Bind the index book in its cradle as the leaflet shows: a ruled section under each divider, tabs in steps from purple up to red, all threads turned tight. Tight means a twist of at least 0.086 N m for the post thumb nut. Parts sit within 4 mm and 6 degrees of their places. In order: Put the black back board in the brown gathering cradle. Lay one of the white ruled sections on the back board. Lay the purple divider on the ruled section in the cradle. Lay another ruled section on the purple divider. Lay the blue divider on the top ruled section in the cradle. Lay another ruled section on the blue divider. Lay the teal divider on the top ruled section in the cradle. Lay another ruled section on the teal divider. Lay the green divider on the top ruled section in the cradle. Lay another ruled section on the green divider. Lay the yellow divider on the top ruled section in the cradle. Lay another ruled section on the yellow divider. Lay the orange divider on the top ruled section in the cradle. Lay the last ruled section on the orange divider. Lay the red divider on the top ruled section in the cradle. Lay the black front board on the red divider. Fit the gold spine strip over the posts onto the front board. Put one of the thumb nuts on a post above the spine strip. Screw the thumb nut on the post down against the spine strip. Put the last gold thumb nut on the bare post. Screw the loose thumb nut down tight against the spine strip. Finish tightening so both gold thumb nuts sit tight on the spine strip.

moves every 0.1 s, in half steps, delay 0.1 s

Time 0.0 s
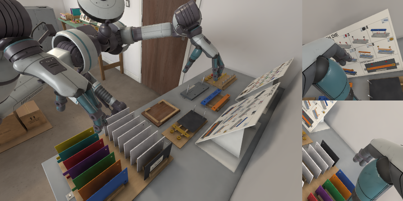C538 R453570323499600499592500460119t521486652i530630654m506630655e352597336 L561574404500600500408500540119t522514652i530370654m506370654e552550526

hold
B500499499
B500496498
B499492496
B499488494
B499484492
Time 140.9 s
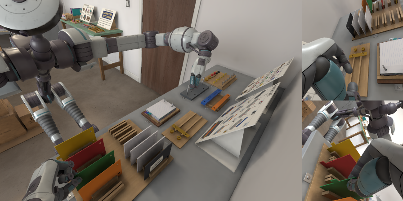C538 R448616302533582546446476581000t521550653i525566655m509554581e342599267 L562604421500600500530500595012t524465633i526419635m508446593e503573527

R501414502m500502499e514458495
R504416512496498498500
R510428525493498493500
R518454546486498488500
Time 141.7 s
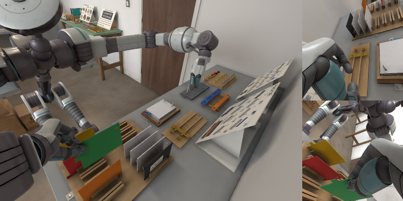C538 R454592316542584534443495582000t521550653i525566655m509556579e350587266 L562604421500600500530500595012t524465633i526419635m508446593e503572527

R535506588474496474500
R537508587475496476500e535482505
R536508585474496477500
R534508586473496475500
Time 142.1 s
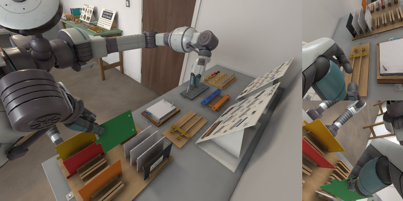C538 R464593336557580517442525578000t521550653i525566655m509556579e360582267 L562604421500600500530500595012t524465633i526419635m508446593e503573527

R535508588473496475500
R537510587474496477500
R537508587474496477500
R537510587474496474500
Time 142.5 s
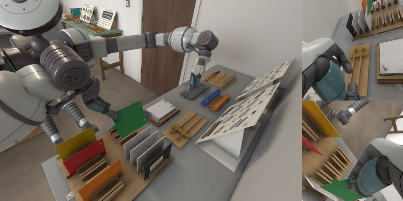C538 R472595354570571503447550568000t521550653i525566655m509556579e375577272 L562604421500600500530500595012t524465633i526419635m508446593e503573527

R536510585473496475500
R536516585473496475500e578468538
R537522584473496475500e578468541
R539530580473496475500
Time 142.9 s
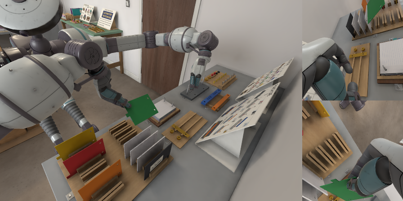C538 R481597373582557492456572554000t521550653i525566655m509556579e392571280 L562604421500600500530500595012t524465633i526419635m508446593e503572527

R541538579474496477500
R541544579474496477500
R540546577473496475500
R539544576473496475500e584492573
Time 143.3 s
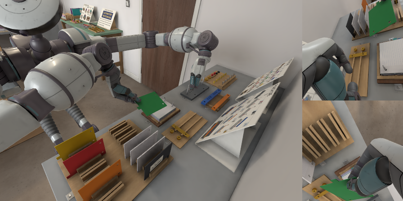C538 R490604390591539484469587537000t521550653i525566655m509556579e411569293 L562604421500600500530500595012t524465633i526419635m508446593e503572527

R539544573475498478500e579492574
R534542562480498482500e567502570
R529536548485498486500e550508557
R520526528
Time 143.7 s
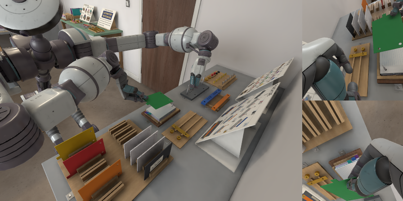C538 R499612404596522481482596521000t521550653i525566655m509556579e425569308 L562604422500600500530500595012t524465633i526419635m508446593e503573527

R509518513
R503510505
hold
hold
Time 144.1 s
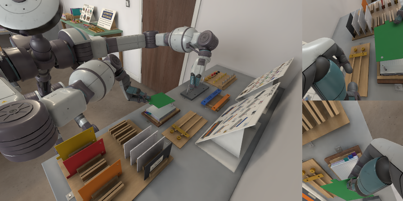C538 R501615407596520481484597519000t521550653i525566655m509556579e427570310 L562604421500600500530500595012t524465633i526419635m508446593e503572527

hold
R504502502499500498500
R508506504
R511514509499500496500
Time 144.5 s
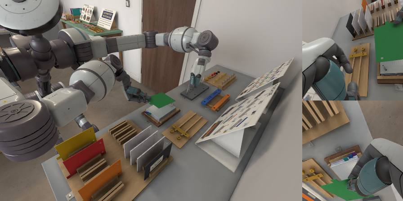C538 R502616408596519481484597519000t521550653i525566655m509556579e427571310 L562604421500600500530500595012t524465633i526419635m508446593e503572527

R512518511
R511518509500500497500
R509514509500500497500
R503516505
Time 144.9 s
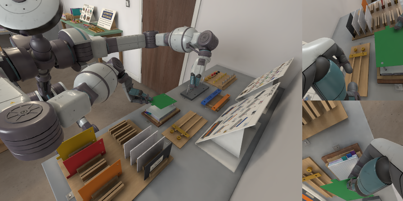C538 R504620410597517480487597519000t521550653i525566655m509556579e429574313 L562604421500600500530500595012t524465633i526419635m508446593e503572527

R501516502
R500518497e500504500
R499518498
R500518500
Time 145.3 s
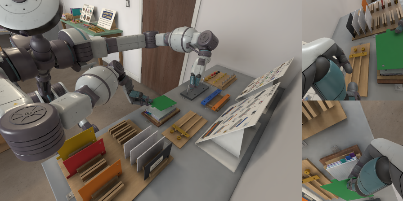C538 R504623410597517480487597519000t521550653i525566655m509556579e429575313 L562604421500600500530500595012t524465633i526419635m508446593e503573527

R500520500
R500516500
R500510500
hold
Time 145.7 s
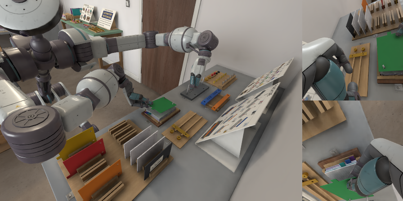C538 R504627410597517480487597519000t521550653i525566655m509556579e429578313 L562604421500600500530500595012t524465633i526419635m508446593e503573527

hold
hold
R500500500498502501500
R500502500496502505500
R501504502495500506500
